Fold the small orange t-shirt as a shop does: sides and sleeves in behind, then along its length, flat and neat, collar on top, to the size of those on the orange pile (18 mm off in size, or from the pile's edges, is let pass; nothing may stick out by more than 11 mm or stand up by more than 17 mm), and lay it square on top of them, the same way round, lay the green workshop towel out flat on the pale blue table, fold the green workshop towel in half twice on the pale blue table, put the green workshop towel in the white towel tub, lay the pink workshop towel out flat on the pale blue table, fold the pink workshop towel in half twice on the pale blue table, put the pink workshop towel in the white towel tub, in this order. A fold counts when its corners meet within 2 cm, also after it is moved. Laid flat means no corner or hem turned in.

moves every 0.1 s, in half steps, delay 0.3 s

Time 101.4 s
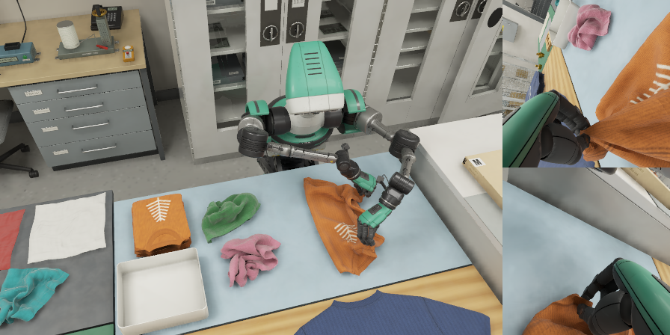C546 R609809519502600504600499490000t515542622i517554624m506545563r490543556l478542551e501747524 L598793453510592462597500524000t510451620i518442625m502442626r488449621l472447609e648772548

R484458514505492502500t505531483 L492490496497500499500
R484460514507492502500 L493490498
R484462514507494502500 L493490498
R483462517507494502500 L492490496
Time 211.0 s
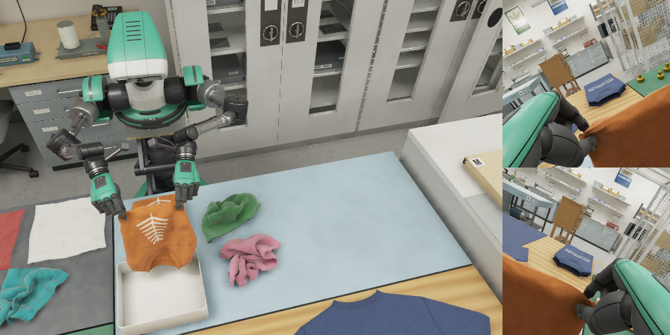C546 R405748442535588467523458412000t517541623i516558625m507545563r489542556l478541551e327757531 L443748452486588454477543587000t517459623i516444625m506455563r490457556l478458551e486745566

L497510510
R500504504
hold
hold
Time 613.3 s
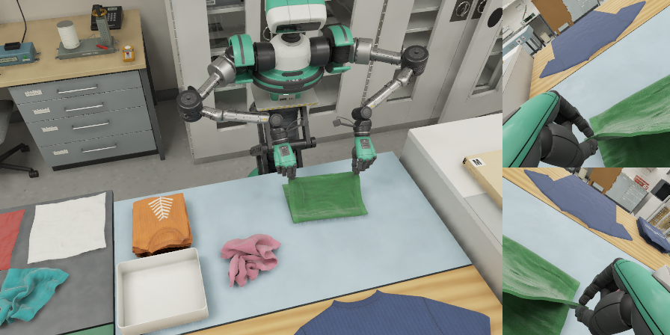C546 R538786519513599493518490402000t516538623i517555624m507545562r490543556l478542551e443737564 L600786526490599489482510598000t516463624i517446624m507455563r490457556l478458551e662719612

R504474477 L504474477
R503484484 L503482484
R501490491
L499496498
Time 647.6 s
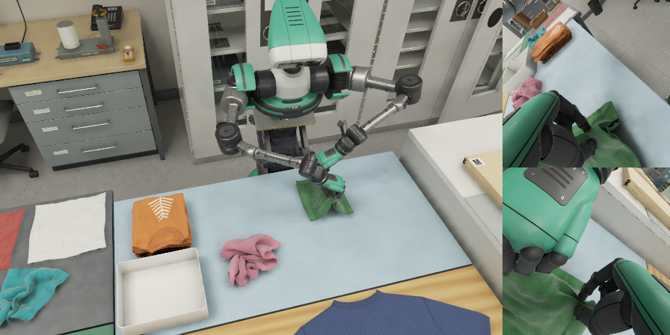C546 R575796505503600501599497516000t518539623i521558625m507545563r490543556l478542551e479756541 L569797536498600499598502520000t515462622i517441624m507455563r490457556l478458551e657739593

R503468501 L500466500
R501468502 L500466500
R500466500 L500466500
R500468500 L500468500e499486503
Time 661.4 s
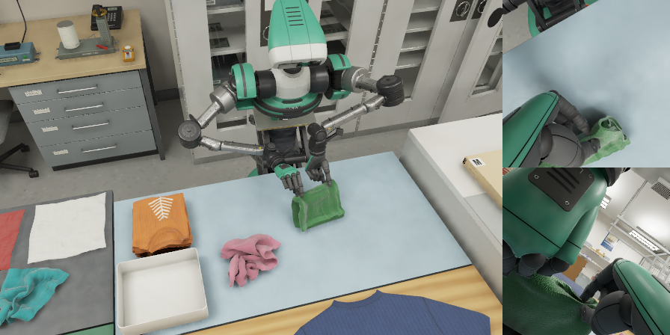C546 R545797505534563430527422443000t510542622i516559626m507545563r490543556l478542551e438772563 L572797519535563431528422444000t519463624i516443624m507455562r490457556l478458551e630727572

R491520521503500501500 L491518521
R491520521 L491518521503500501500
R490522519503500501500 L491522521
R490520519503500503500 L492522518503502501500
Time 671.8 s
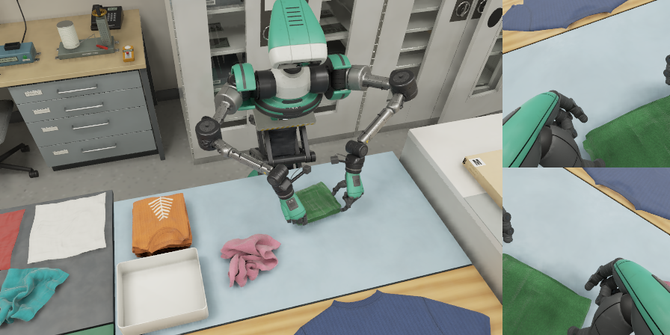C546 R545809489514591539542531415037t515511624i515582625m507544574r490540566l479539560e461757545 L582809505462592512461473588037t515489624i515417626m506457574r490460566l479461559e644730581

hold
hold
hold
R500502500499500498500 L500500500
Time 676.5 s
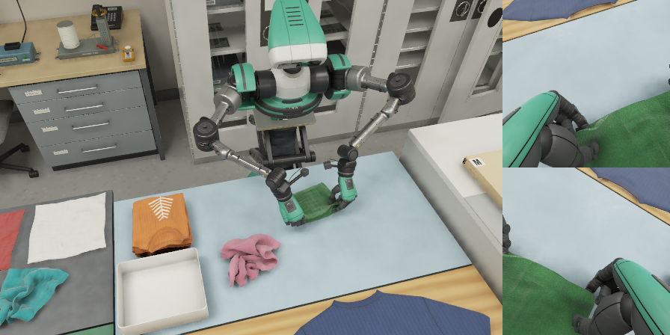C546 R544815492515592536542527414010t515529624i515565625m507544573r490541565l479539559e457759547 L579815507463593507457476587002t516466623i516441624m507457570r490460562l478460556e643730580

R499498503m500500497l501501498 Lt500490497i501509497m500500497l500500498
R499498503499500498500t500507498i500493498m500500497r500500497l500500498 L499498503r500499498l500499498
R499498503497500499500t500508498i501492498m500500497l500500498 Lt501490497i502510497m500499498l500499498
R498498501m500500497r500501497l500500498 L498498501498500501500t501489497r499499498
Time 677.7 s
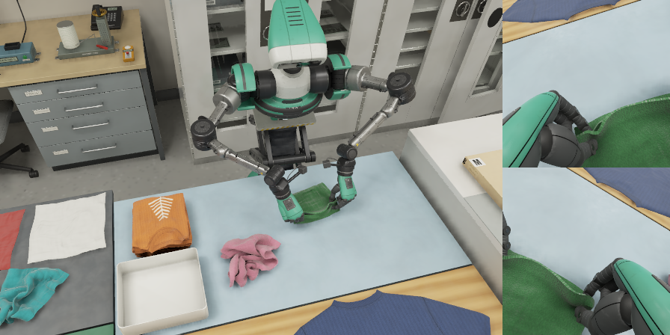C546 R543814493517593533543523413000t516538623i517558624m507545563r490542556l478541551e455759548 L578814508464593506457477587000t516463624i516443624m507455563r490457556l478458551e643730581

R501494502515500507500i501490496e522490490 L500494500515500507500
R499490503514498508500 L500492500515500507500
R500488504513498506500i502489496 L498488501513500506500
R498482505t501512496 L498480505
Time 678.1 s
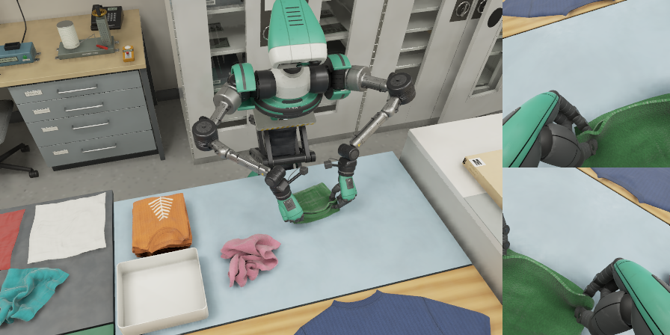C546 R543813493514591540542531415000t516537624i517557624m507545563r490542556l478542551e458758546 L578813508461591513458470586000t516463624i516443624m507455563r490457556l478458551e643730580

R496476508 L496476508503500501500i502511496
R495474508 L496474508
R496478508501500502500 L495478508
R500486504
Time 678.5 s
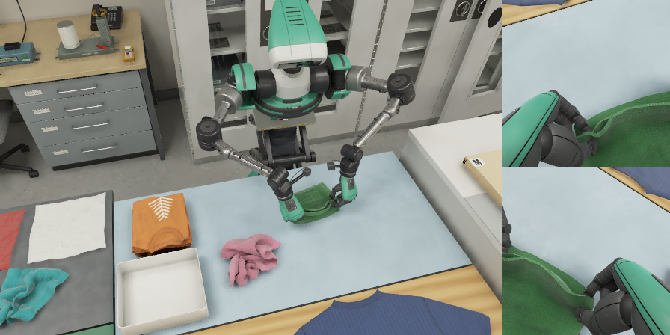C546 R542810494511588546541538417000t516537624i517557624m507545563r490542556l478542551e460756545 L578810509458589519459463583000t515463624i516443624m507455563r490457556l478458551e643730581

R501494502
L500498500
L500498500
hold
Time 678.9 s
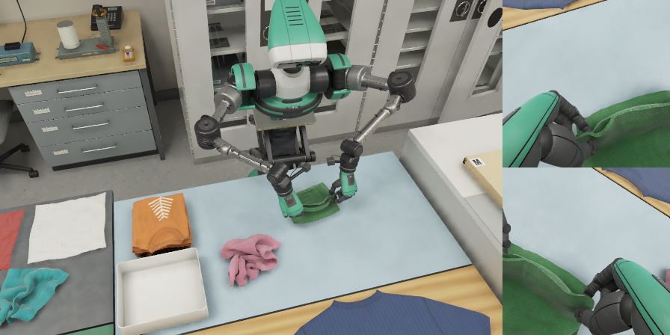C546 R542807495510588546541539417000t516537624i517557624m507545563r490542556l478542551e459755546 L577807510458589519459463583000t516463624i516444624m507455563r490457556l478458551e644729582

hold
hold
R499494503 L499494503
R498490505497500499500 L496490506
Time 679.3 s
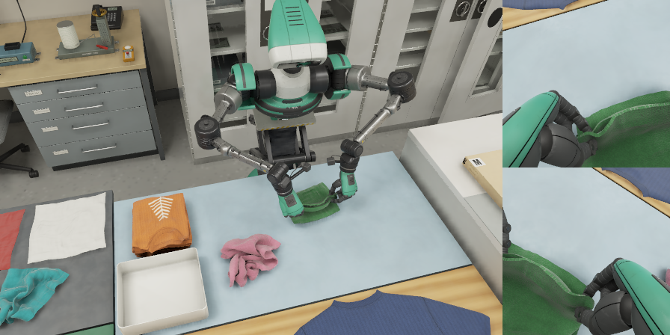C546 R542807495510588546541539417000t516537624i517557624m507545563r490542556l478542551e459755546 L577807510458589519459462583000t516463624i516444624m507455563r490457556l478458551e644729582

R495482510 L493482511498500501500e501484508
R494478513497500499500 L492478514
R494472517497500499500 L491472516
R494470517497500499500 L491470516497500499500
R492470518497500499500 L489468517
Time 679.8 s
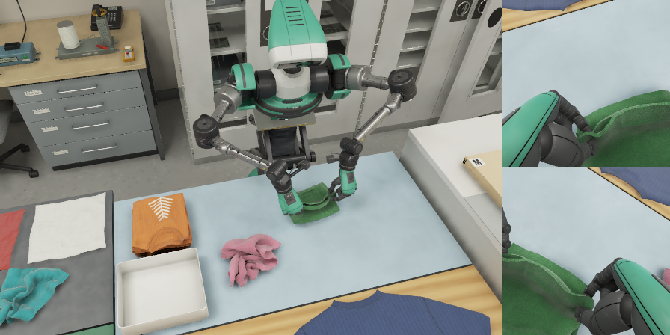C546 R541804497511589545541537417000t516537624i517557624m507545563r490542556l478542551e457754546 L576804512458589518459463583000t516463624i516444624m507455563r490457556l478458551e644727583

R492470518497500499500e480482509 L490468519497502499500
R492470520497500497500 L490470519497502499500
R492470520497500497500 L490472519
R489472523495500498500 L489472521495500498500
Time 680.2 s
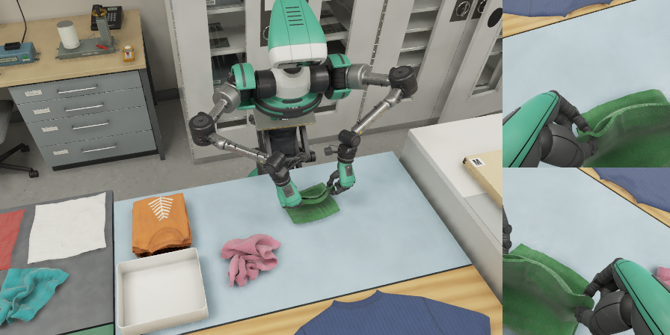C546 R540798500511589543541535416000t516537624i517557624m507545563r490542556l478542551e453752548 L574798515459589517459465584000t516463624i516443624m507455563r490457556l478458551e645724585

R489472523495500498500 L489472523495500498500
R487472524492500496500 L489472523492500496500
R489472523492500496500 L487474524495500498500
R487474524492500496500 L487474524492500496500e496478512
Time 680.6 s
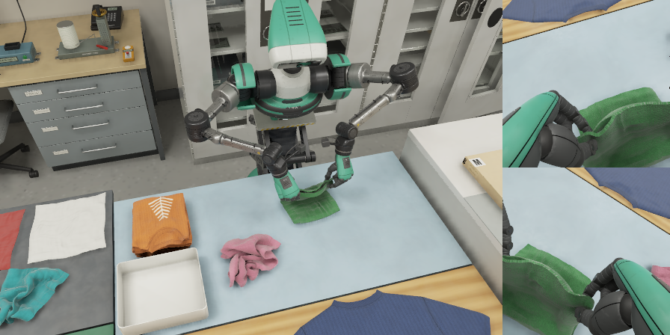C546 R538793504513591540542532415000t516538624i517557624m507545563r490542556l478542551e449750551 L572793519460590514458468585000t516463624i516443624m507455563r490457556l478458551e646721588

R489474521495500498500 L489472521492500496500
R489472521495500498500 L491470521492500496500
R492470518492500496500 L490470519494500496500
R492468518492500495500 L492470518492500496500
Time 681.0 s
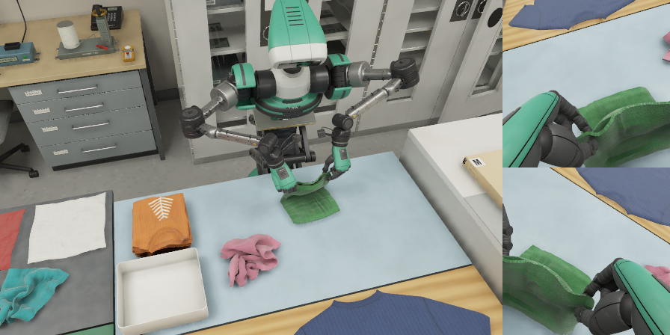C546 R536787509516592535542526413000t516538624i517557624m507545563r490542556l478542551e443748554 L570787523462592509458474587000t516463624i516443624m507455563r490457556l478458551e646717590

R493468515492500495500 L491468516492500496500
R492470514492500496500 L494468513492500496500
R496472512492498496500 L495470510492500495500
R496478508495498498500 L496478508
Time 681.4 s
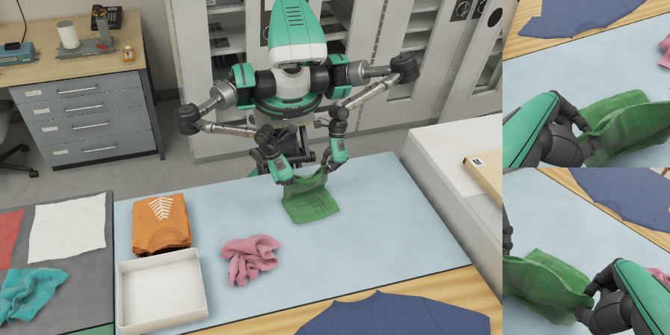C546 R534781512519594530543520412000t516538624i517558624m507545563r490542556l478542551e439747557 L569782527464593504457479588000t516462624i516443624m507455563r490457556l478458551e646714593

R498482505495500498500 L496484508495502498500
L499490503
Le498492505
hold
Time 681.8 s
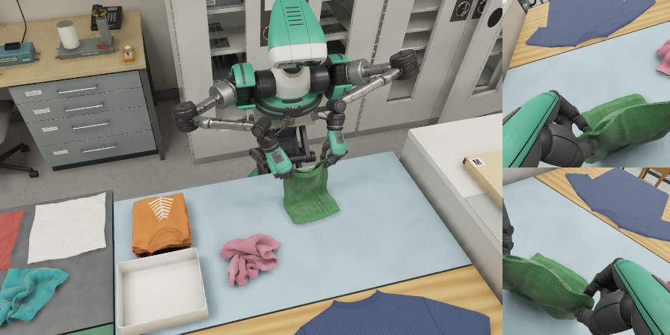C546 R533777513520594526544515411000t516538624i517558625m507545563r490542556l478542551e437746559 L568777528467594500457484589000t516462624i516443625m507455563r490457556l478458551e646712595

hold
hold
hold
hold
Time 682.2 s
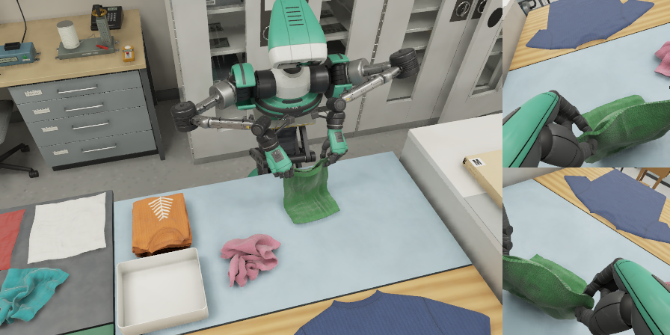C546 R533777513521595525543515411000t516538624i517558625m507545563r490542556l478542551e437746559 L568776528467594500457485589000t516462624i516443625m507455563r490457556l478458551e645711595

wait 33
R499494503 L499496503
R499490503 L499492503
R499484503 L500486504497498499500
R500480504497500499500 L500480504
R498476505 L498478505497500499500
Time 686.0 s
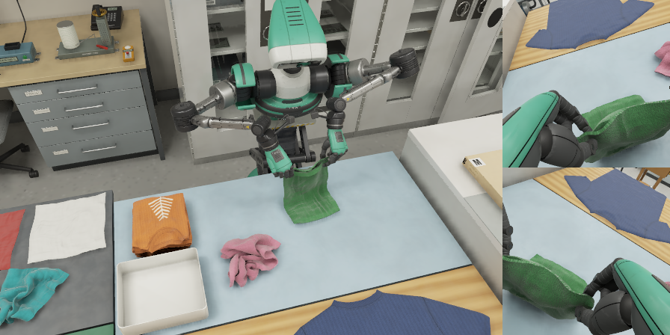C546 R533776514521594525543515411000t516538624i517558625m507545563r490542556l478542551e437746559 L568776528467594500457485589000t516462624i516443625m507455563r490457556l478458551e645711595

R498476505497498499500e494486507 L497476503497500499500
R498474505497498499500e494484507 L498476505497500497500
R498474505e497490503 L498474505
R498476505497500499500 L496478506497500499500
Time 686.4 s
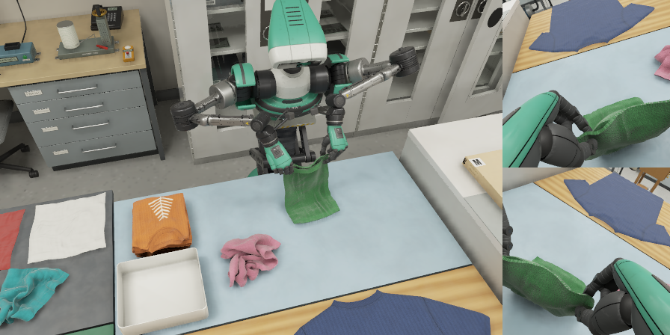C546 R533772514521595524544513411000t516538624i517558625m507545563r490542556l478542551e437744560 L568772529468595498456487589000t516462624i516443625m507455563r490457556l478458551e645710596

R499478503 L497478503497500499500
R499482503497500499500 L499484503
R499488503 L499488503
hold
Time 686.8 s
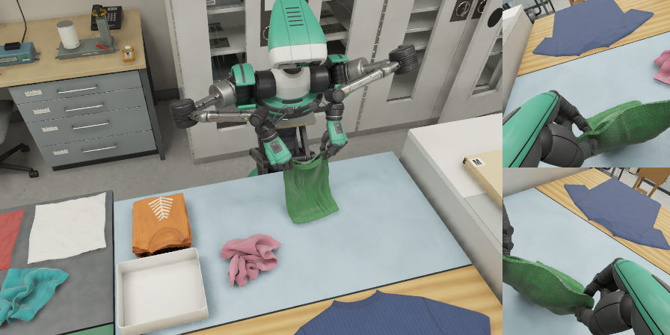C546 R533767515522595523544511411000t516538623i517558625m507545563r490542556l478542551e436743561 L567767530469595496456489589000t516462623i516443625m507455563r490457556l478458551e645708598

hold
L500498500
hold
R501498502
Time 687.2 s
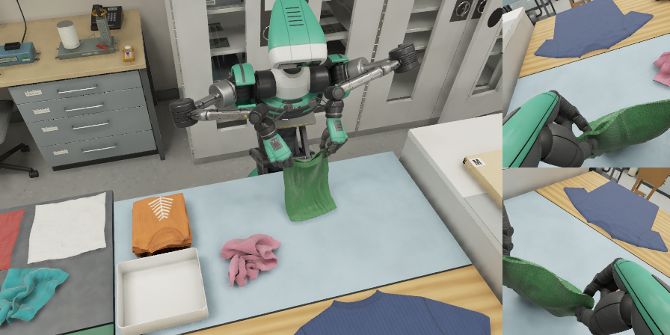C546 R532766515522595522544510411000t516538623i517558625m507545563r490542556l478542551e436742561 L567766530469595496456489589000t516462623i516443625m507455563r490457556l478458551e645708598

hold
hold
R501498502
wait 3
R500492500 L500494500497500499500
R500486500497500499500 L500486500
R500476500497500497500 L499474503495500498500
R498468501495500498500 L499468503
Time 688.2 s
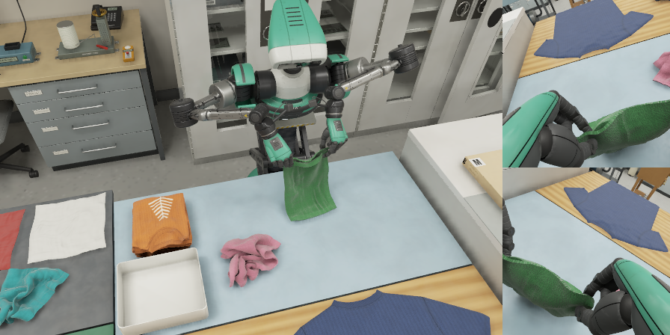C546 R533765515522595522544510411000t516538623i517558625m507545563r490542556l478542551e436742561 L567766530469595496456489589000t516462623i516443625m507455563r490457556l478458551e645708598

R498462501495500498500 L499462503495500498500
R501460502495500498500 L500458500495500498500i502512496e502502499
R500460500494500496500 L502458499493500498500
R501456497492500496500 L502460499493500498500
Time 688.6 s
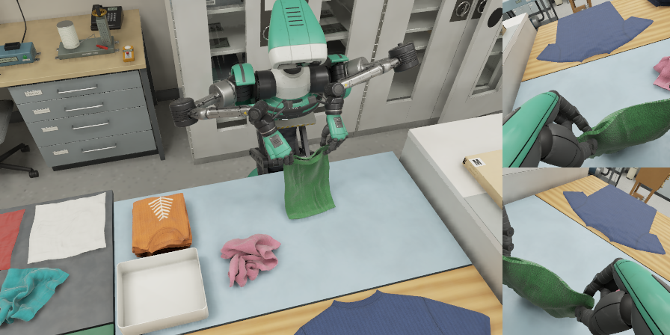C546 R532760515523595520544508411000t516538623i517558625m507545563r490542556l478542551e436741561 L567761530471595493456493589000t516462623i516443625m507455563r490457556l478458551e644706599

R500460496494500496500 L501462497494500496500
R502464495495500498500 L500464496494500496500e497498499
R502474495 L502472495e502506493
R503480497496500500500 L503480497497500499500e504510494
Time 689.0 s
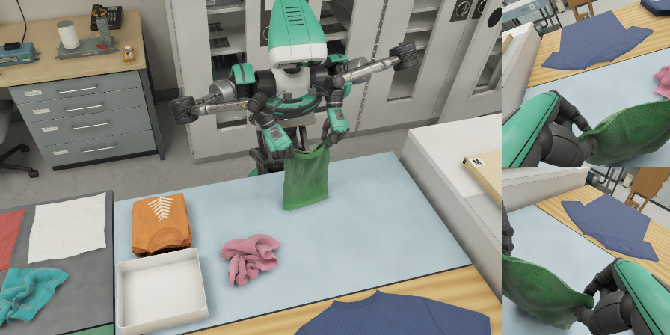C546 R533752515525595515544503410000t516539623i517558625m507545563r490542556l478542551e437739561 L567753530472595489456497590000t516462623i516443625m507455563r490457556l478458551e644706600

R504488499497500499500 L503488497e503506497
R500496500
hold
hold
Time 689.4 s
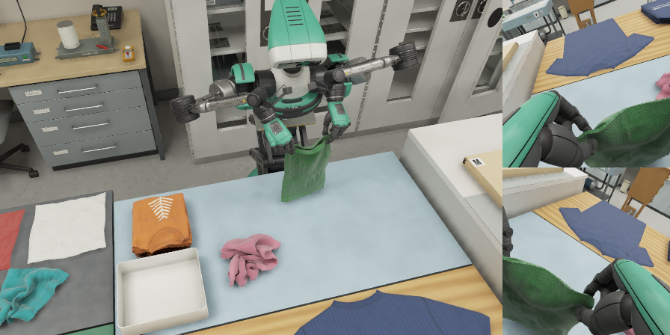C546 R533747514526596513544500410000t516539623i517558625m507545563r490542556l478542551e438738560 L568748529474596487456500590000t516462623i516443625m507455563r490457556l478458551e645707599

hold
hold
hold
R500502500
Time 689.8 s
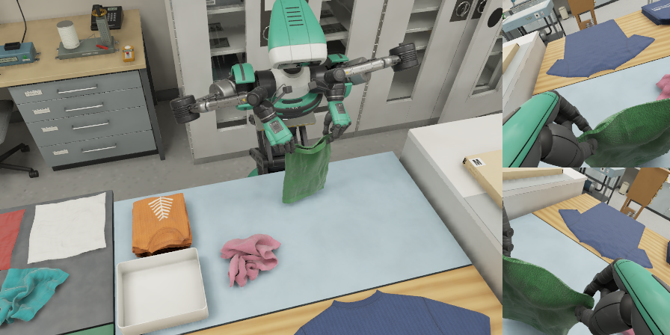C546 R533747514527595513544500410000t516539623i517558625m507545563r490542556l478542551e438738560 L568747528474596487456500590000t516462623i516443625m507455563r490457556l478458551e645707599

hold
hold
R500498500
hold
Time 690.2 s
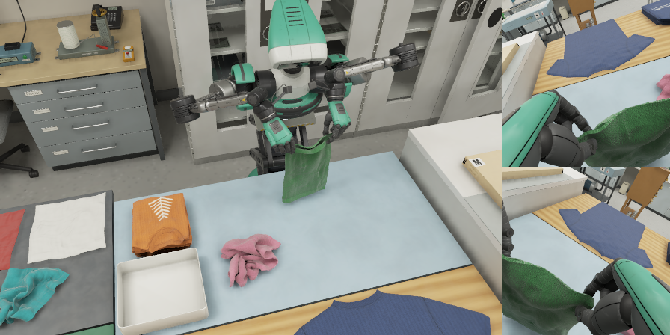C546 R533747513527595513544500410000t516539623i517558625m507545563r490542556l478542551e438738560 L568747528474596487456500590000t516462623i516443625m507455563r490457556l478458551e645707599

hold
hold
hold
hold
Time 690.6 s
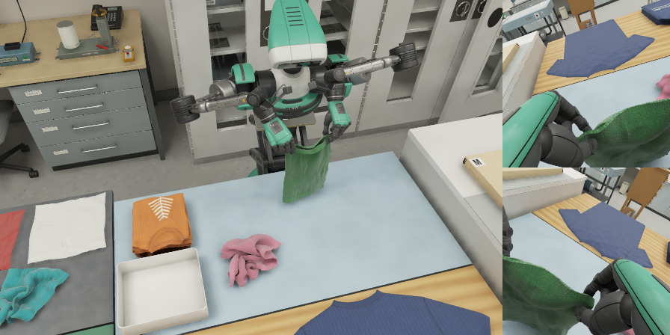C546 R533747513527595513544500410000t516539623i517558625m507545563r490542556l478542551e438738560 L568747528474596487456500590000t516462623i516443625m507455563r490457556l478458551e645707599

hold
hold
hold
hold
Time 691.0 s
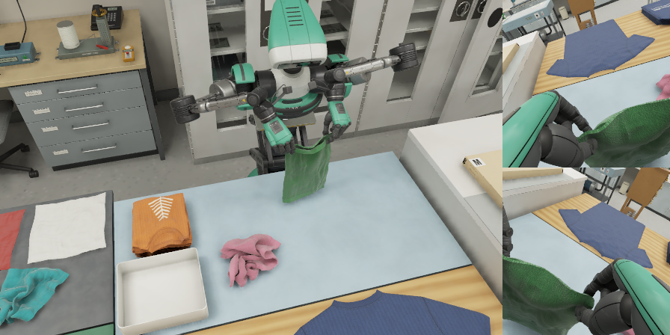C546 R533747513527595513544500410000t516539623i517558625m507545563r490542556l478542551e438738560 L568747528474596487456500590000t516462623i516443625m507455563r490457556l478458551e645707599

hold
hold
hold
hold
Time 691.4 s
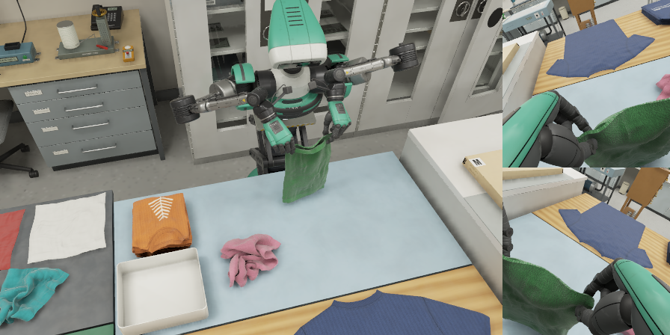C546 R533747513527595513544500410000t516539623i517558625m507545563r490542556l478542551e438738560 L568747528474596487456500590000t516462623i516443625m507455563r490457556l478458551e645707599

hold
hold
R501504497 L503504497
R504508492 L504508494
R508514486 L508514486
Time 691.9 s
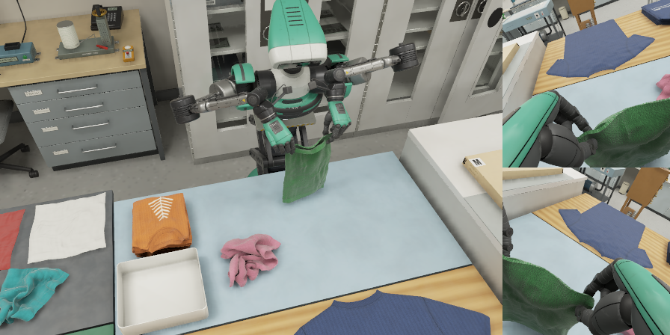C546 R533747513527595513544500410000t516539623i517558625m507545563r490542556l478542551e438738560 L568747528474596487456500590000t516462623i516443625m507455563r490457556l478458551e645707599

R511514483 L510516481
R511516479 L513518476
R512516474 L514518476
R513516472e515500488 L514516474
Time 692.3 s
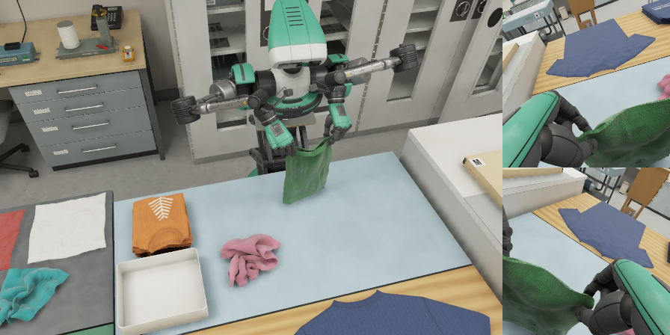C546 R534750511527595513544500410000t516539623i517558625m507545563r490542556l478542551e439738559 L569750526474596487456500590000t516462623i516443625m507455563r490457556l478458551e645709598

R515514471e519494487 L515514471
R517510470 L516512468
R516510468 L517512470
R516510468 L516510468
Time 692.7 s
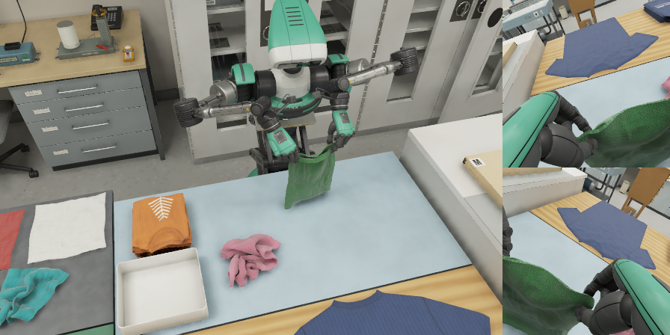C546 R537753506527595513544500410000t516539623i517558625m507545563r490542556l478542551e442739557 L572753520474596487456500590000t516462623i516443625m507455563r490457556l478458551e646711596

R516512468 L514512469
R515512471 L516510468e497504492
R514510469 L517510470e498502494
R514510469 L517510470
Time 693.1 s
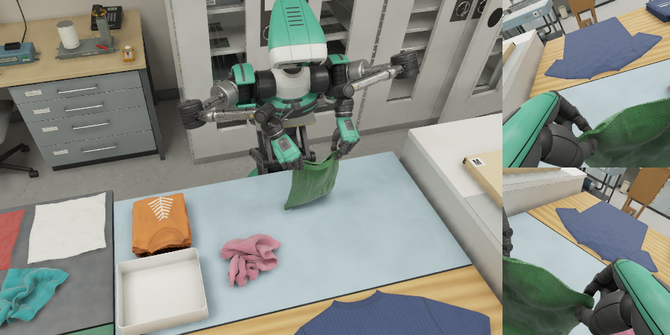C546 R540755499527596513544500410000t516539623i517558625m507545563r490542556l478542551e446739553 L575756514474596487456500590000t516462623i516443625m507455563r490457556l478458551e646713594

R516512468 L515512471
R517514470 L514514469
R515514471500500500500 L515514471
R514516474503500501500 L516516473501500502500
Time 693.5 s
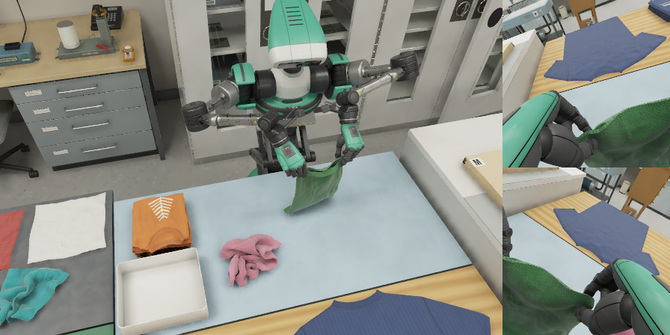C546 R543758493527596513544500410000t516539623i517558625m507545563r490542556l478542551e450740551 L578758508474596487456500590000t516462623i516443625m507455563r490457556l478458551e646714593

R514518474 L514518474503500501500
R514520474503500501500 L514522474503500503500
R514522474503500501500 L514522474503500501500
R512524474503500501500 L514524474503500501500
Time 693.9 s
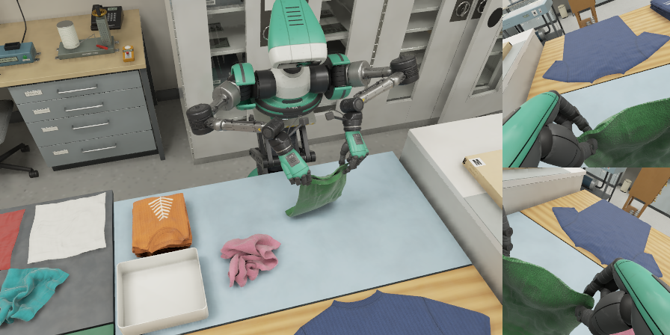C546 R546761487526596515545502410000t516539623i517558625m507545563r490542556l478542551e455741548 L581761502473595488456499590000t516462623i516443625m507455563r490457556l478458551e645717590

R513524476503500501500 L511524477503500501500t501488496
R511526477503502503500 L511526479503500503500e494506489
R511526479503500503500 L511526479503500503500e494506489
R509526479503500503500 L511526479505500502500
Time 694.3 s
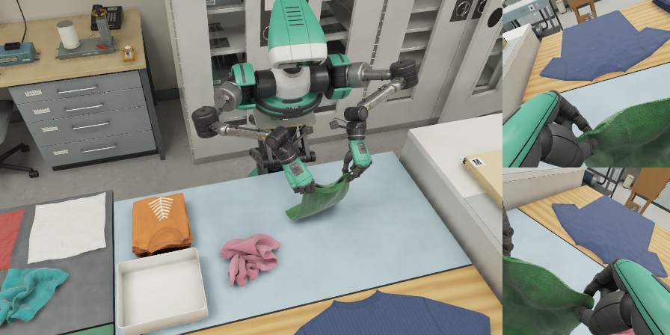C546 R549766482525595517545504411000t516539623i517558625m507545563r490542556l478542551e460742545 L583767497472595490456496590000t516462624i516443625m507455563r490457556l478458551e645720587

R510526481504500500500 L510526481
R509528484504500500500 L508526482503500501500
R507526485503500501500 L508526486503498501500
R507520489501500502500 L507520489503498501500
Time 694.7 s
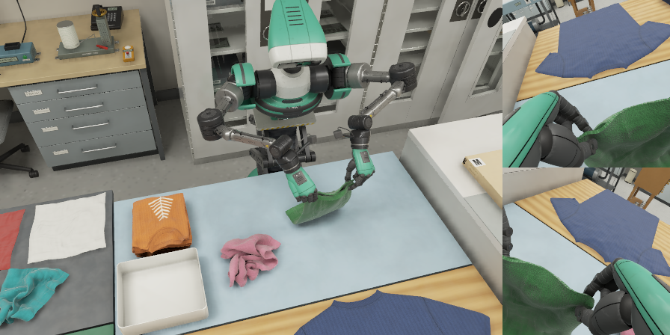C546 R551771478523595520544508411000t516538623i517558625m507545563r490542556l478542551e465744544 L585772493470595493456493590000t516462624i516443625m507455563r490457556l478458551e644721585

R505512492 L504514492503500501500
hold
R500502500502500499500 L500500500
hold
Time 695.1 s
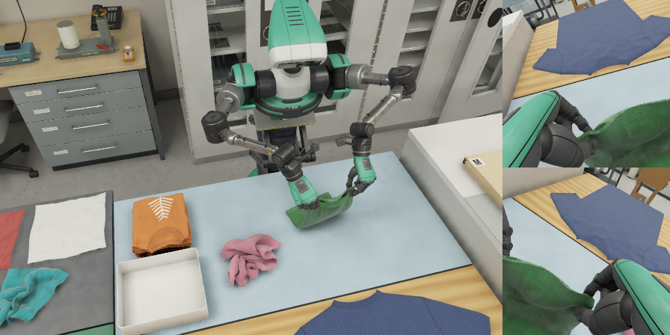C546 R552776475522595521544509411000t516538623i517558625m507545563r490542556l478542551e468745543 L587776490469595495456490589000t516462624i516443625m507455563r490457556l478458551e643724583

hold
R500498500
hold
hold
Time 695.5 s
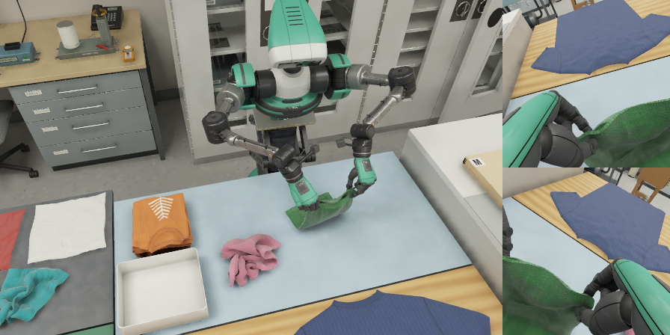C546 R552776475523595522544510411000t516538623i517558625m507545563r490542556l478542551e468746543 L587777490469595495456490589000t516462624i516443625m507455563r490457556l478458551e643724583

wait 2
R503504497498500501500 L503504497
R505510492 L504510494497500499500
R508520486497502499500 L507518491
R509524484495502498500 L505524492497500499500
R508528486e504506499 L506528493497500497500
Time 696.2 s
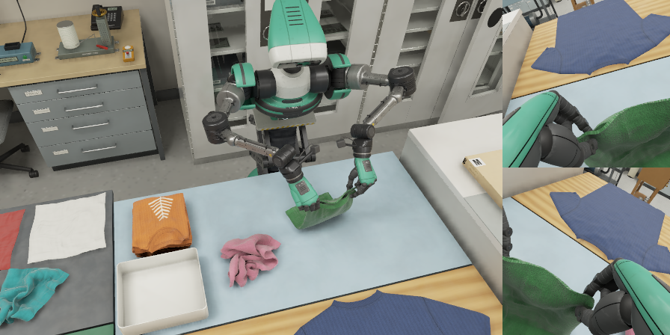C546 R553777474522595521544510411000t516538623i517558625m507545563r490542556l478542551e469746542 L587777489469595495456491589000t516462624i516443625m507455563r490457556l478458551e643724583

R505526490495500498500 L503528497495500498500
R501526497492500496500 L501526502492500496500
R497524503490500495500 L498524505490500495500e503500503
R493524515487500494500 L493524515487500494500e505494507
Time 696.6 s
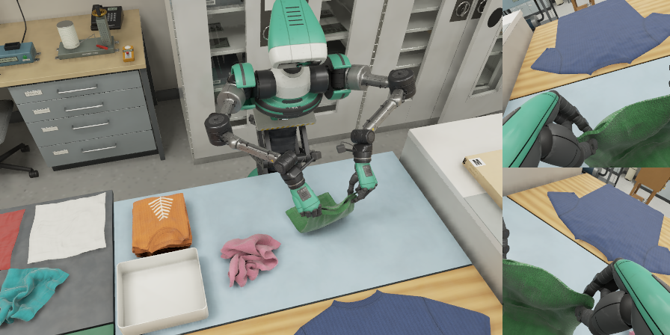C546 R554783472524595519544507410000t516538623i517558625m507545563r490542556l478542551e470748542 L588783488471595493456493590000t516462624i516443625m507455563r490457556l478458551e643727582

R487522524485502493500 L488522526486500492500e508496510
R484520532485500493500 L484520532485500493500i502513495
R483524534485500493500 L483522534484500491500
R484518532485500493500 L484518532485500493500
